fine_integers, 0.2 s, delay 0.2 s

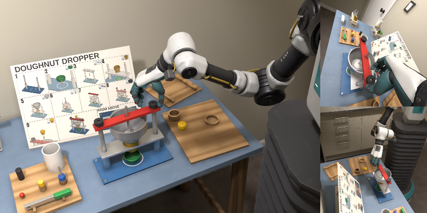R 440 -338 217, 0 0 -100, 96 -26 0, 48, tips 15 14 125, 21 76 125, 3 77 125, -13 76 121, -28 79 109. Base. Camera 447 649 1000, -3 -78 -63, -99 8 -5
43995,-33779,21712,-24945,-19062,-68,4762,1530,1391,12470,2125,7636,12518,346,7670,12525,-1282,7638,12147,-2805,7903,10873,0,0,0

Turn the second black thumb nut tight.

43412,-33557,21678,-24948,-19064,-75,3227,1584,2947,12268,2075,6936,12468,446,7320,12475,-1282,7138,12147,-2705,7303,10873,15,-4,3
